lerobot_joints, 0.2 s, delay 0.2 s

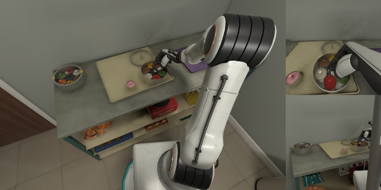R joints 17 26 110 63 47 -80, 666 19 79, -3 57 -82, 100 4 -1, 8, tips 23 45 177, 22 88 179, 9 61 98, -14 58 88, -31 56 79. Torso joints 461. Camera 14 150 716, 56 -4 -82, -8 -100 0
{"j1.pos": 17.5, "j2.pos": 25.9, "j3.pos": 110.3, "j4.pos": 63.3, "j5.pos": 47.4, "j6.pos": -79.7, "grip.pos": 6, "thumb_x.pos": 22.7, "thumb_y.pos": 45.0, "thumb_z.pos": 176.7, "index_x.pos": 22.2, "index_y.pos": 87.7, "index_z.pos": 178.7, "middle_x.pos": 9.1, "middle_y.pos": 61.1, "middle_z.pos": 98.1, "ring_x.pos": -14.0, "ring_y.pos": 57.7, "ring_z.pos": 87.7, "little_x.pos": -30.7, "little_y.pos": 56.2, "little_z.pos": 79.3, "t1.pos": 460.9}

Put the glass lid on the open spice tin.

{"j1.pos": 16.0, "j2.pos": 29.2, "j3.pos": 100.1, "j4.pos": 61.0, "j5.pos": 48.3, "j6.pos": -67.5, "grip.pos": 6, "thumb_x.pos": 21.7, "thumb_y.pos": 46.1, "thumb_z.pos": 176.7, "index_x.pos": 22.0, "index_y.pos": 87.5, "index_z.pos": 177.6, "middle_x.pos": 8.7, "middle_y.pos": 61.5, "middle_z.pos": 105.8, "ring_x.pos": -14.2, "ring_y.pos": 57.2, "ring_z.pos": 93.1, "little_x.pos": -30.3, "little_y.pos": 55.9, "little_z.pos": 84.3, "t1.pos": 460.8}
